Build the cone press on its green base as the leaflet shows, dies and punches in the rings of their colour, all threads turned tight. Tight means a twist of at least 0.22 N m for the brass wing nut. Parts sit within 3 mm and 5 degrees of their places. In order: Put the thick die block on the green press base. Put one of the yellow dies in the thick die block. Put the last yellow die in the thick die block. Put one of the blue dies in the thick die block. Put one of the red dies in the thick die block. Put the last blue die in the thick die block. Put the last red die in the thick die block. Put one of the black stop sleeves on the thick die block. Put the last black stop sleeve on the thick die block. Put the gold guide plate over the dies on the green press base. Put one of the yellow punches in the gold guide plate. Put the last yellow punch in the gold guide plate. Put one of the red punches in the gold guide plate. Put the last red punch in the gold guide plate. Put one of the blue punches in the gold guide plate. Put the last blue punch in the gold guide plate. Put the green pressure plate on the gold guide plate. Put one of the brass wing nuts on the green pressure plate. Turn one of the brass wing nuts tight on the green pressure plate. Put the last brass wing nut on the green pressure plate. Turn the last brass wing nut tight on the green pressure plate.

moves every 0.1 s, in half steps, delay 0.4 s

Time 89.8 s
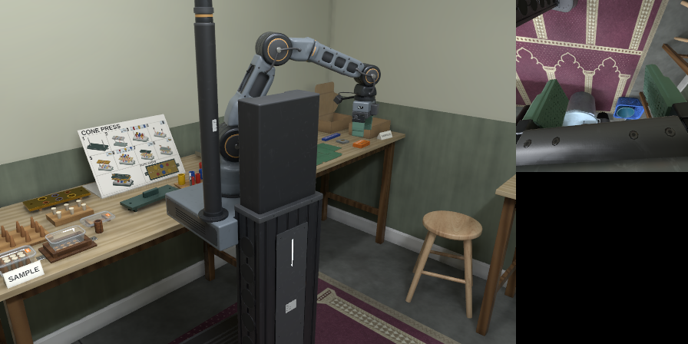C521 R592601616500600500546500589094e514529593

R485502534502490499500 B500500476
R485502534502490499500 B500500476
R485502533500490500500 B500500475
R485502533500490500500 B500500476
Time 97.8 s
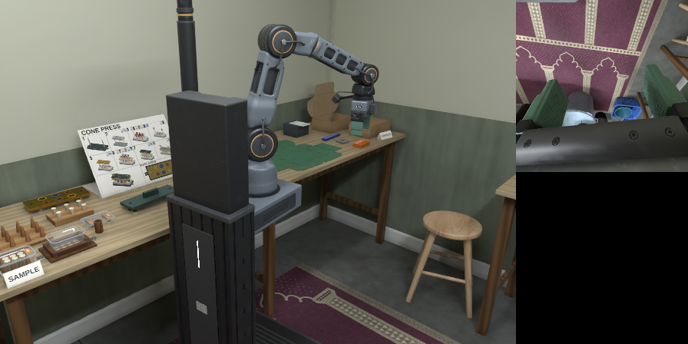C521 R591601618500600499544500590094e517523590

R494502516502496501500 B500500490
R492502517500494500500 B500500490
R492502517 B500500491
R494502514500496500500 B500500491
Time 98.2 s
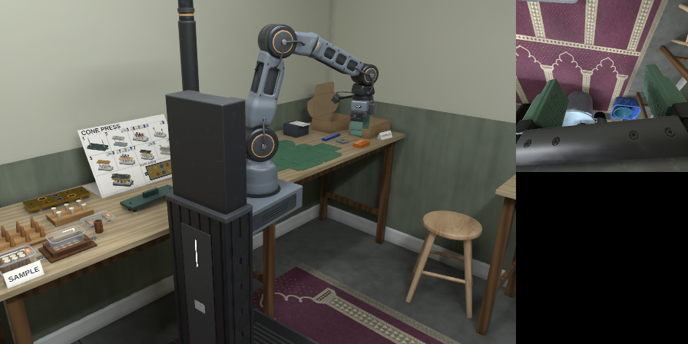C521 R591601618500600499544501590094e517523590

R495502512500496500500 B500500492
R495502512500496500500 B500500492
R495502510 B500500493
R495502510500496500500 B500500493
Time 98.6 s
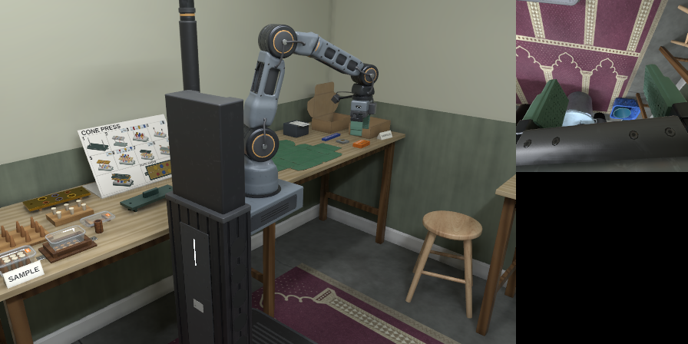C521 R591601619500600500544500590094e517523590

R495502510 B500500494
R495502510 B500500494
R497502509500498500500 B500500495
R496502508 B500500495
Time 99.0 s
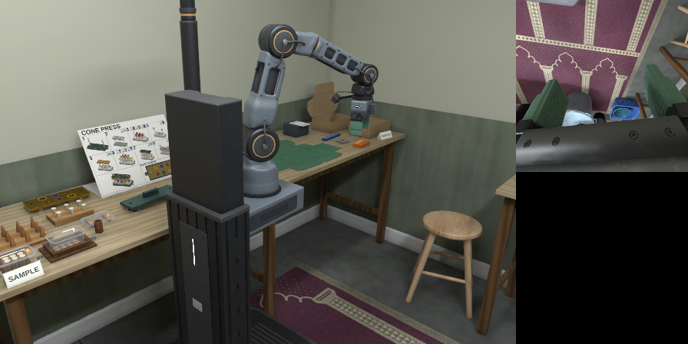C521 R591601619500600500543500590094e517523590

R496502508500498500500 B500500496
R496502508500498500500 B500500497
R498502505 B500500498
R498502505500498500500 B500500498
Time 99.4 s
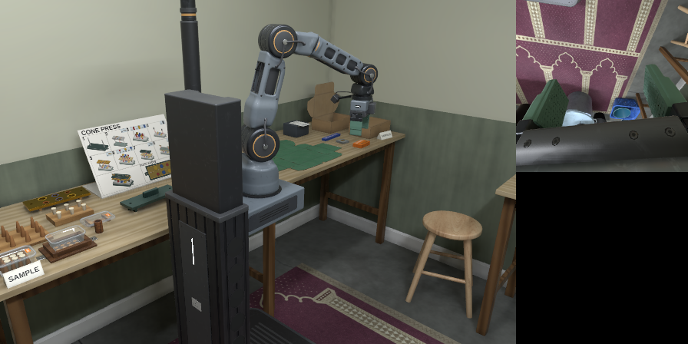C521 R591601619500600500543500590094e517523589

hold
R499502503 B500500499
R499502503
hold
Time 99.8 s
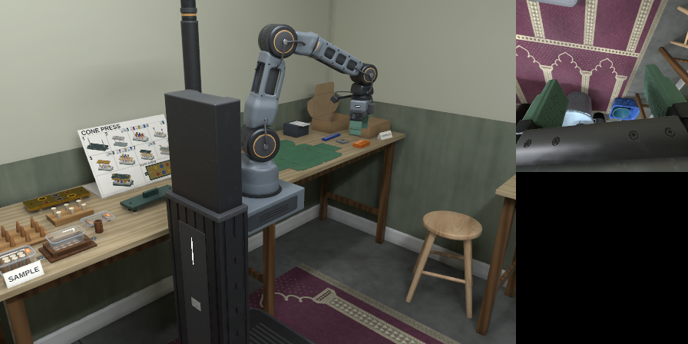C521 R590601620500600499543500590094e517523589

R499502503500498500500
hold
hold
hold
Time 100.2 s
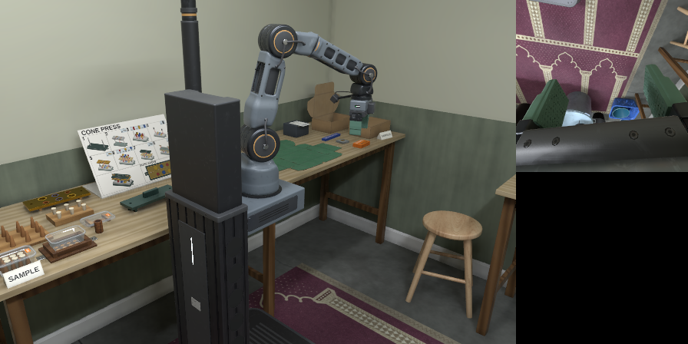C521 R590601620500600499542500591094e517523589

E507500
E524500
E550500
E580500
E608500
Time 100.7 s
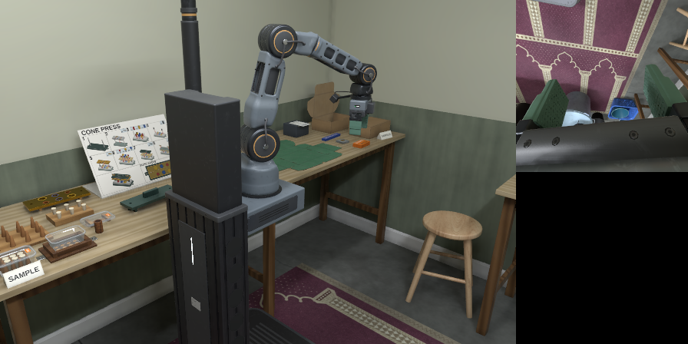C521 R590601620500600499542500591094e517523589

E633501
E653501
E667501
E674501
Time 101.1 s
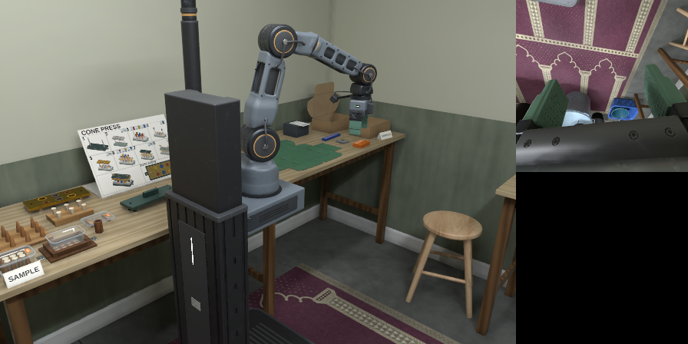C521 R590601621500600499542500591094e517523589

E673500
E665500
E651500
E630501
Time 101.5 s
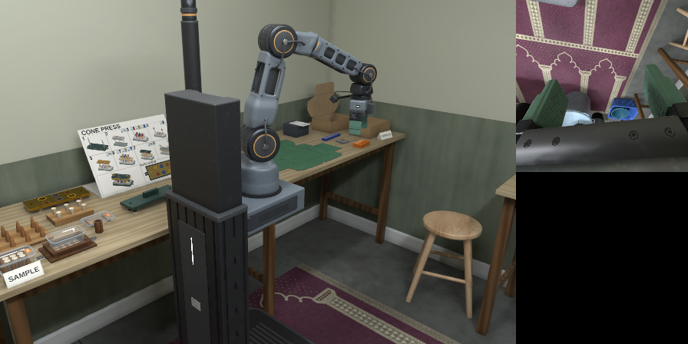C521 R590601621500600499542500591094e517523589

E605501
E575500
hold
hold
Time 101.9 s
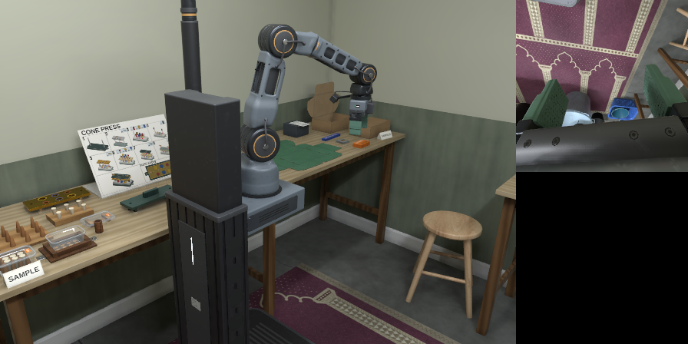C521 R590601621500600499542500591094e517523589

hold
hold
hold
hold
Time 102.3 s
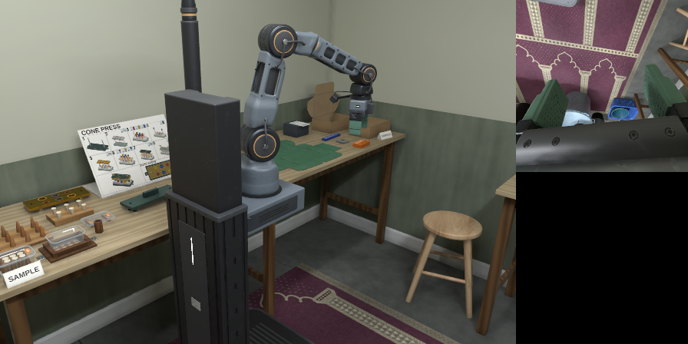C521 R590601621500600499542500591094e517523589

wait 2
B505500500
B512500500
B521500500
B530500500
B538500500
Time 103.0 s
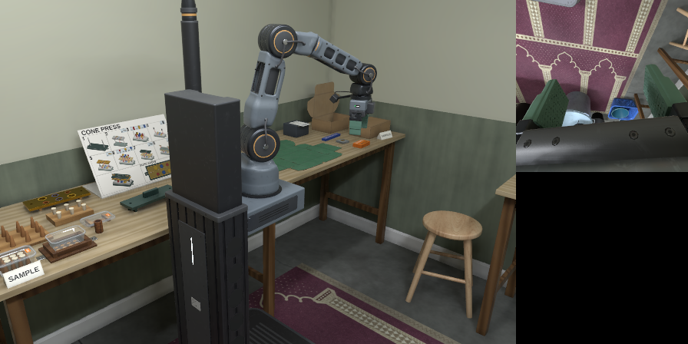C521 R590601621500600499542500591094e518523590

B545500500
B551500500
B557500500
B563500500
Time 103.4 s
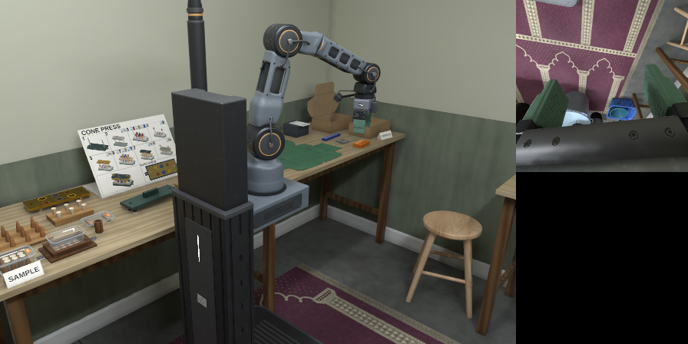C521 R595601626500600500542500591094e523523595

B567500500
B570500500
B573500500
B574500500
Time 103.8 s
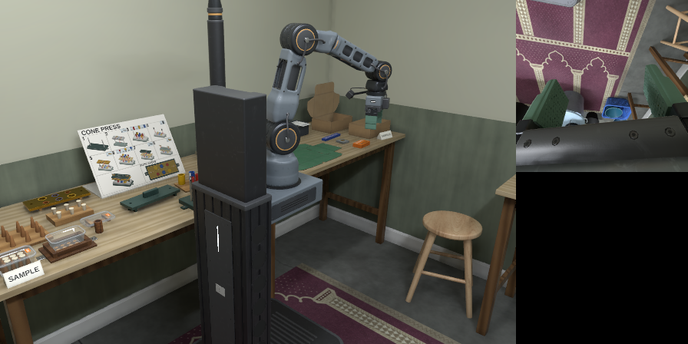C521 R610601641500600500542500591094e537523610

B575500500
B573500500
B572500500
B568500500
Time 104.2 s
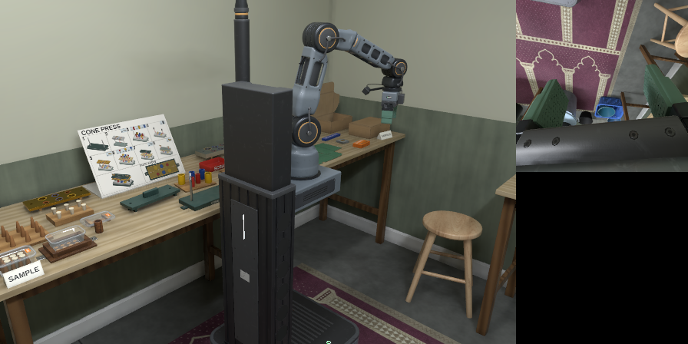C521 R633601664500600500542500591094e563523636

B565500500
B560500500
B555500500
B548500500
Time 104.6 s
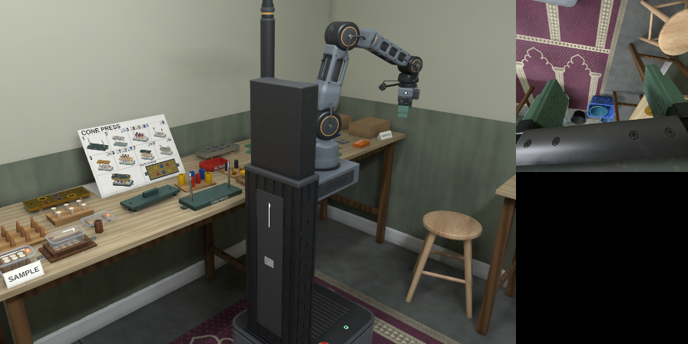C521 R652601683500600499542501591094e579523652

B541500500
B534500500
B526500500
B517500500
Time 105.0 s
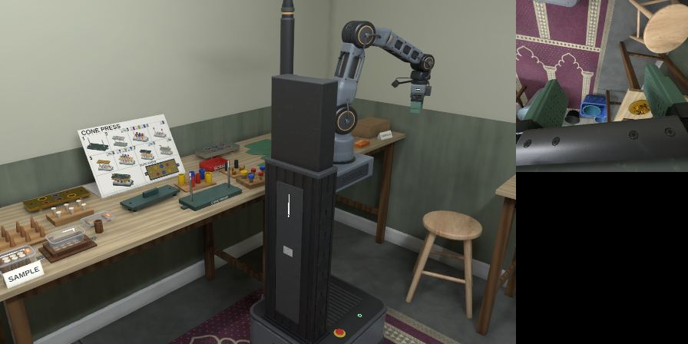C521 R670601701500600499542501591094e597523670

B508500500
B503500502
B504500508
B508500517
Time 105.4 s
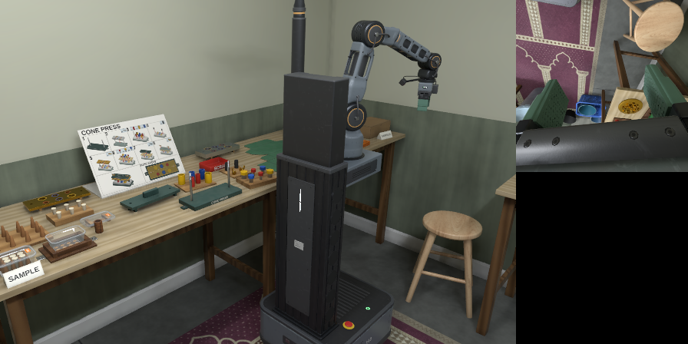C521 R681601712500600499542501591094e608523681

B512500526
R500502502 B515500534
B519501541
R500502502 B523501549
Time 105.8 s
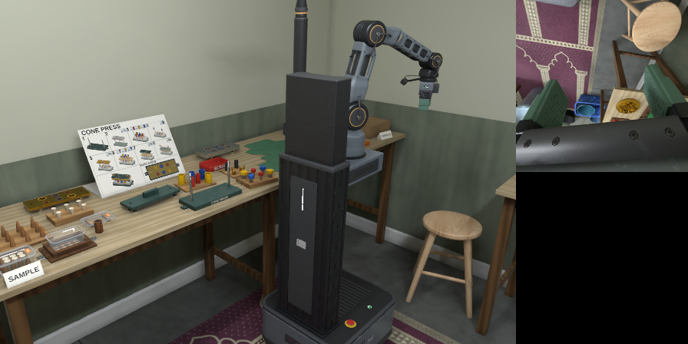C521 R682601714500600500541500591094e609523683

B526501554
B528501559
B531502566
R500502502 B534502573
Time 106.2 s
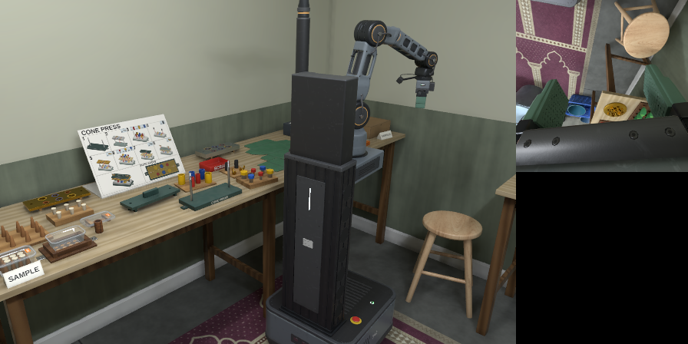C521 R681601727500600500533500595094e612523689

B536503576
B538503579
R498502499 B539503582
B540503583
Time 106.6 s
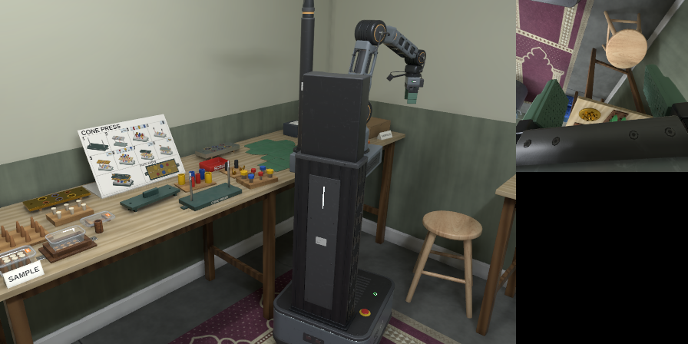C521 R677601752500600500516500599094e615523703

B541503586
B542504587
B542504588
B541504586
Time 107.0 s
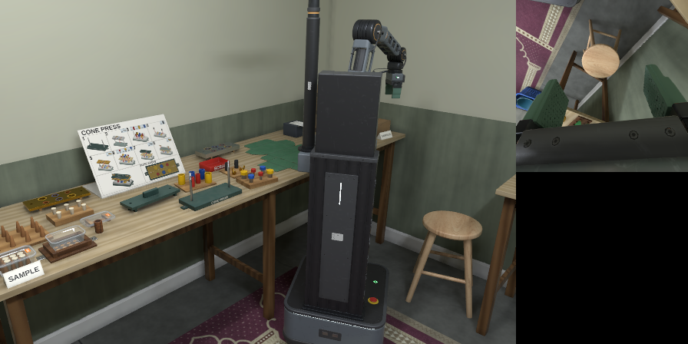C521 R664601783500600500493500600094e615523721

B540504582
B539503580
B538503578
B536503575
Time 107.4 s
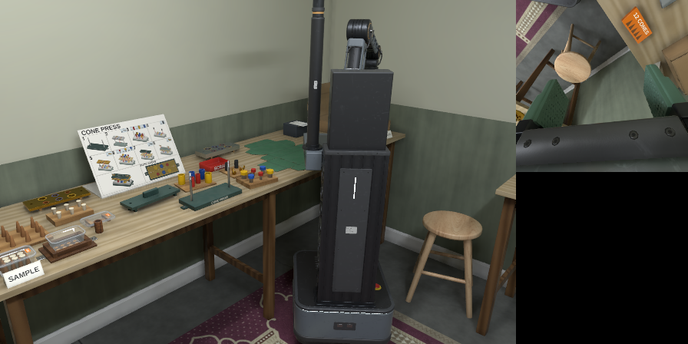C521 R642601814500600500468501595094e610523741

B534503572
B532503565
B529502559
B526502553
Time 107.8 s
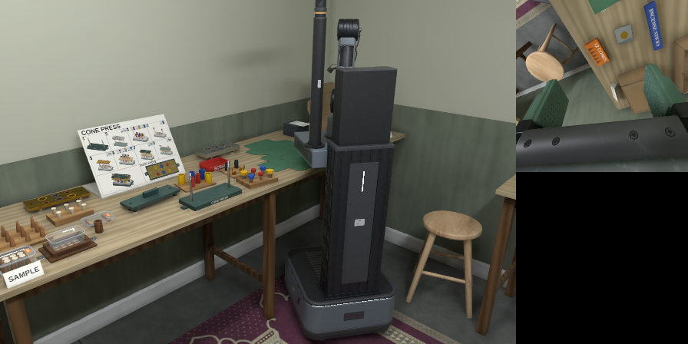C521 R616601836500600500447501585094e602523758

R502502499 B523502547
B520502541
B516501533
B512501525
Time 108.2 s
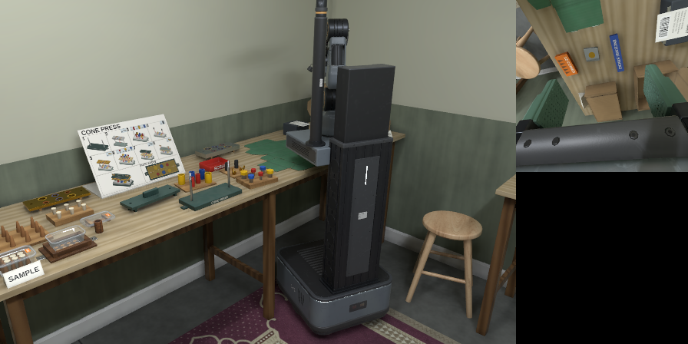C521 R587601851501600500430501571094e589523773

B508501519
R502502499 B505501512
hold
hold
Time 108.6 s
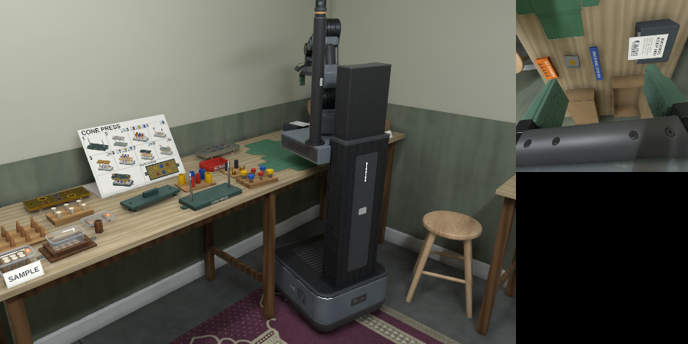C521 R572601856501600500423501563094e584523777

hold
hold
hold
hold
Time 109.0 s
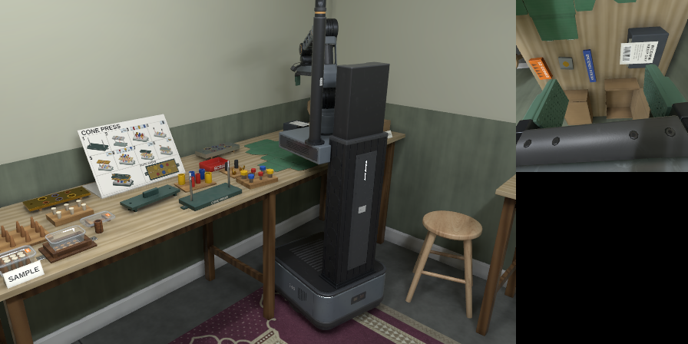C521 R568601857501600500421501561094e582523779

R479506491 B500500500
R455514481
R423528469501502498500
R401542459503502497500
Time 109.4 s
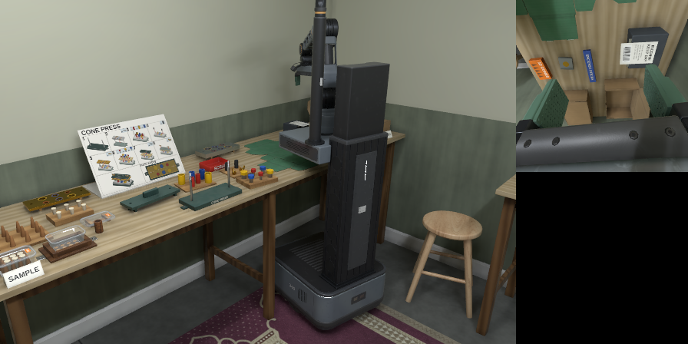C521 R568601857501600500421500561094e582523779

R385554453505502496500
R378558451505504496500
R376562449505504496500
R378564449506504498500
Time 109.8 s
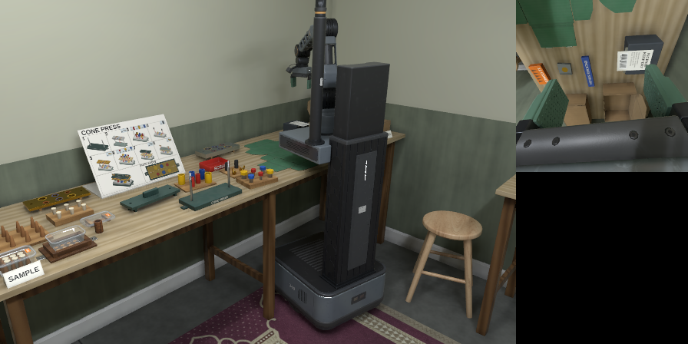C521 R559603853501600500421501561094e580523778

R378564449506504498500
R378564451505506496500
R378566451505506496500
R378566451505506496500
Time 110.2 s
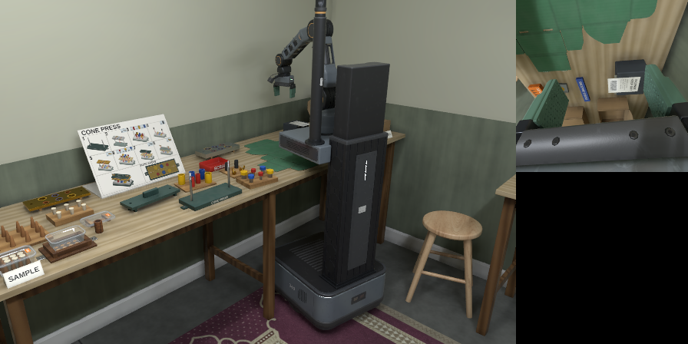C521 R535615843505600504422501563094e573524780

R380566450505504496500
R378566451505504496500
R378568451505504496500
R380568450505504496500
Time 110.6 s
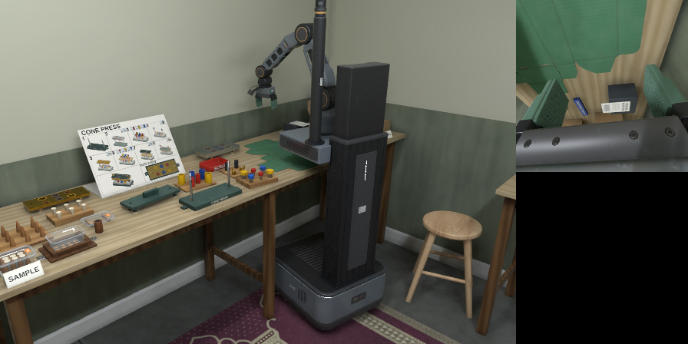C521 R507629831508599509425500566094e554531786

R380570450505504496500
R381570452505504496500
R385568453503504497500
R395566457503504497500
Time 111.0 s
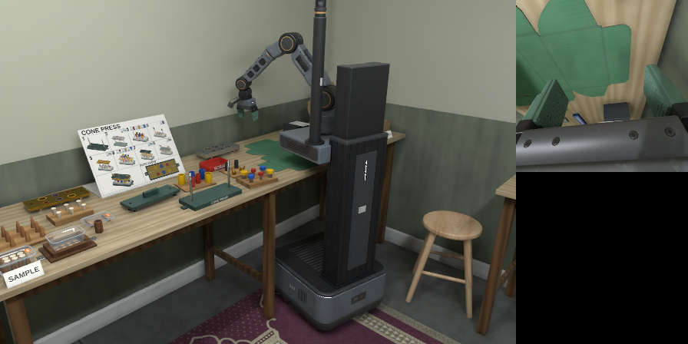C521 R485640822512599512427500568094e539540787

R420556466
R447542480
R473522491
hold
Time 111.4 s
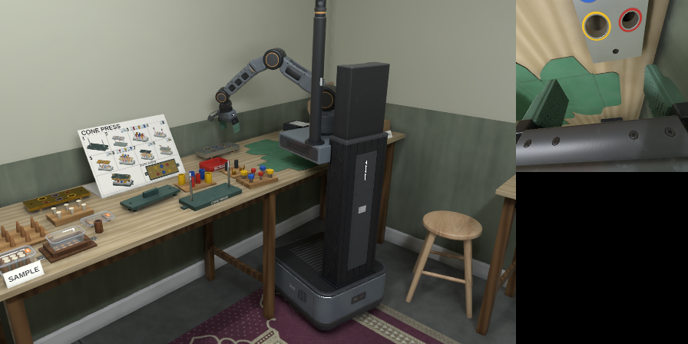C521 R458655811516598515429500571094e517565783

hold
hold
hold
hold
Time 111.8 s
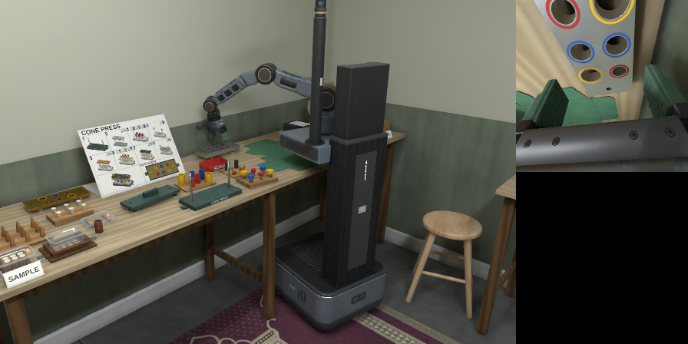C521 R449662807516597516430500571094e513574782

R501504502
hold
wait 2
R497518497
R494536493
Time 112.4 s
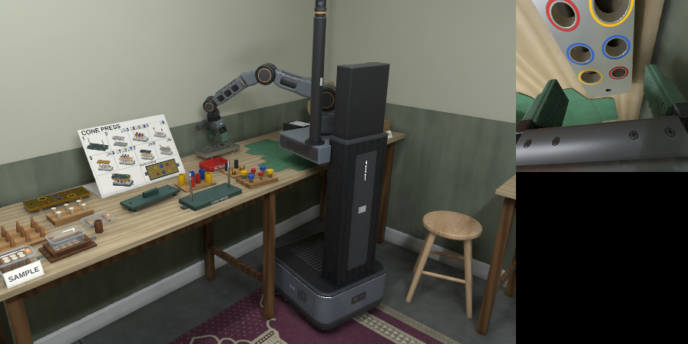C521 R449662807516597516430500571094e513574782

R491548490
R493544490
R496528495
hold
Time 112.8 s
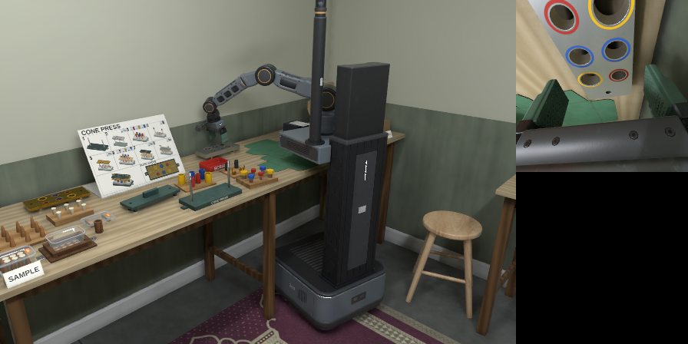C521 R448665806516597516430500571094e512575782

R500502500
hold
R500502500500498500500
hold
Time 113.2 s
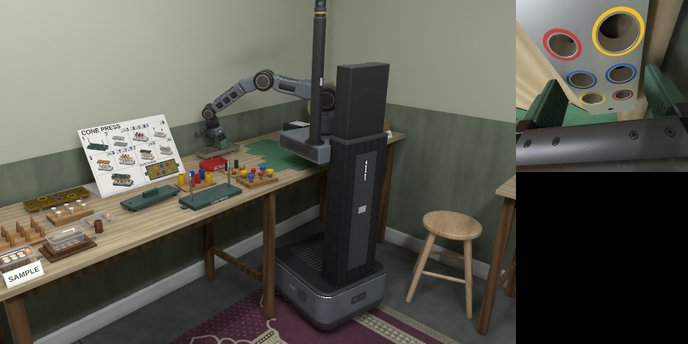C521 R447672805516597516430500571094e510582781

hold
R500506500
R500510500
R500512500
R500512500
R502514499
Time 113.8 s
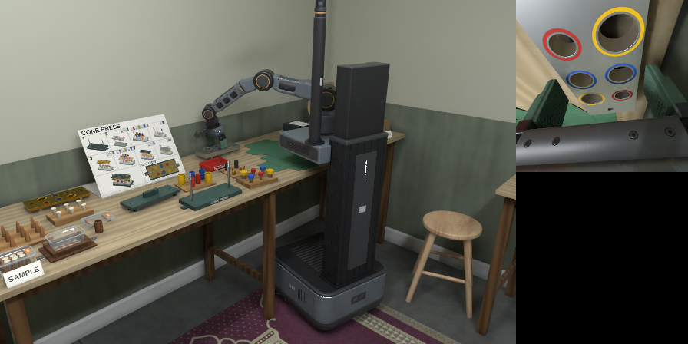C521 R447672805516597516429500571094e510582781

R500514500
R500514500
R500514500
R500512500
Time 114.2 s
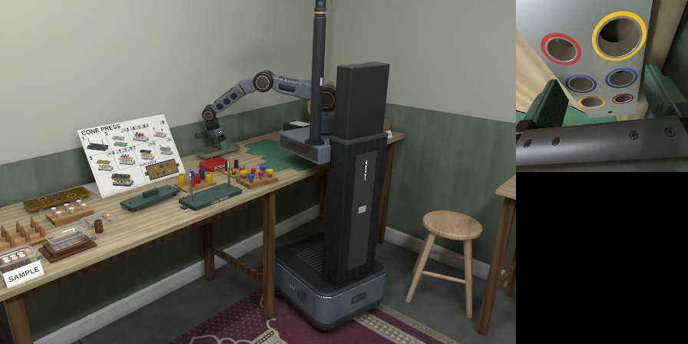C521 R447673805516597516429500571094e510583781

R500512500
R500512500
R500512500
hold
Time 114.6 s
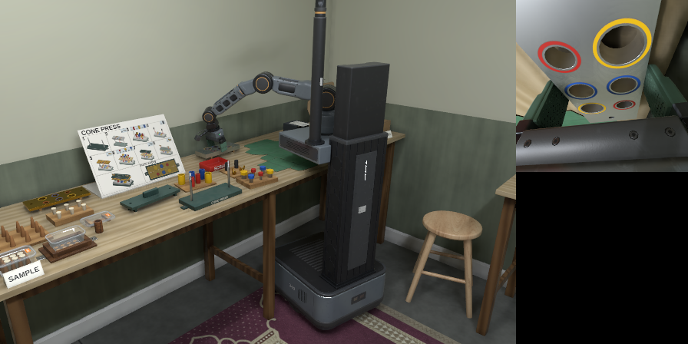C521 R447676805516597516429500571094e510585781

hold
hold
R501502502500500500460
R501502502500500500460
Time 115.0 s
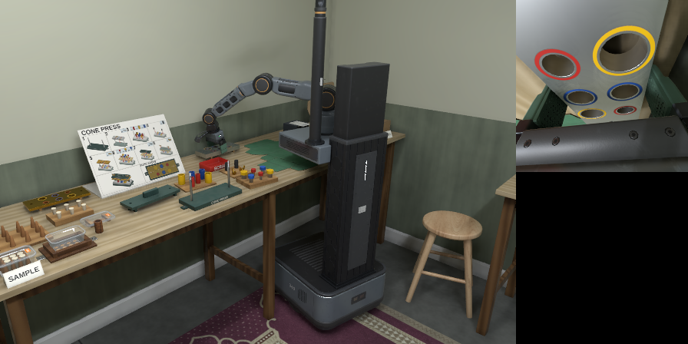C521 R447678805516597516429500571094e509586781

R500502500500500500460
R500502500500500500460
R500498500500500500490
R500482500501500502490
R500462500502502501490
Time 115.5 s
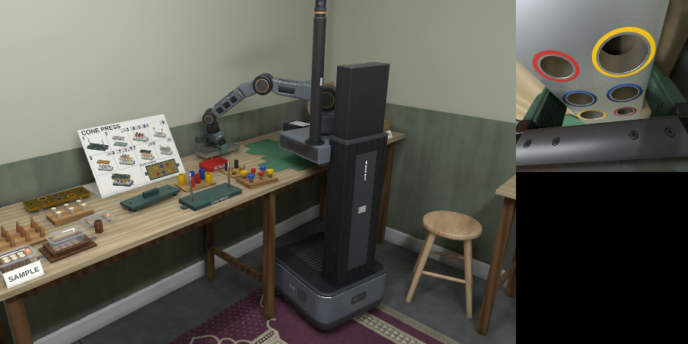C521 R447678805516597516429500571092e510586781

R507438502502504499500
R518424505500508500500
R542420515500512500500
R564418522500518500500
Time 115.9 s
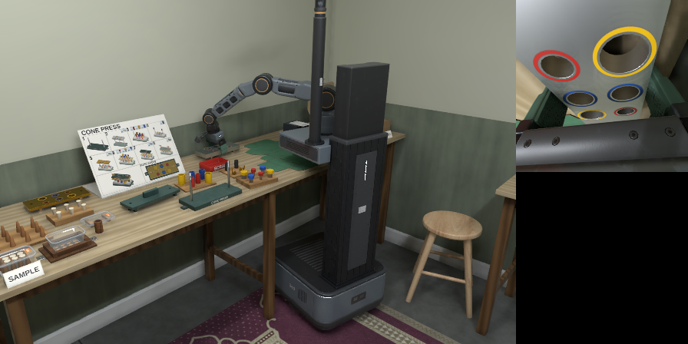C521 R447678805516597516429500571092e510586781

R582426525500522500500
R591432529500524500500
R599442528500526500500
R603446527499528498500
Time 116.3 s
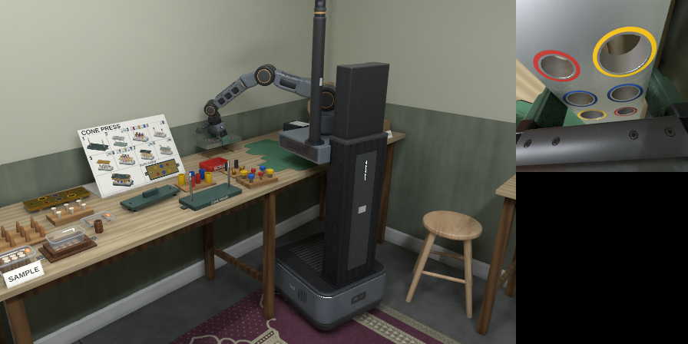C521 R451665806516597515433499574092e513573782

R605450527499530498500
R605452527500532500500
R606456524500534500500
R608458524499536498500
